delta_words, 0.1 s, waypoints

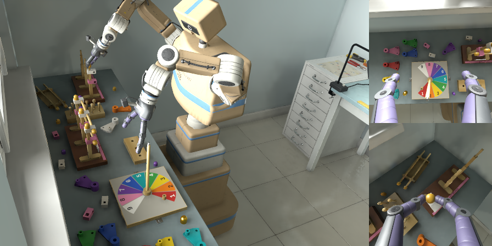R -423 824 1613, -52 83 19, 34 0 94, 16, tips 0 -17 146, 0 16 146. L -118 738 926, -34 93 -16, -43 0 90, 126, tips 0 75 146, 0 -74 147. Base. Camera 1051, 5 58 81, 100 -9 0

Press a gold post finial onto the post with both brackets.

R left 1 tipaway 0 close 15t500509497i500489496 L right 0 tipaway 0 B500499500
